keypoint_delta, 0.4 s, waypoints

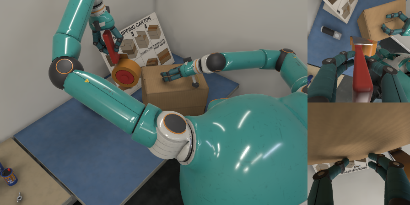R 63 754 976, -73 55 42, -58 -16 -80, 45, tips 0 -32 146, 12 31 147, -12 30 147. L -154 572 890, 21 98 2, 95 -20 -22, 16, tips 0 17 145, 12 -16 147, -12 -16 146. Base. Camera 1786, 0 69 73, 100 0 0

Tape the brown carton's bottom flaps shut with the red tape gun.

R499506502499501495504502502t500502500i500497501m500500500 L504444532531485516560487497t500474485i500522490m500520491 B500499500
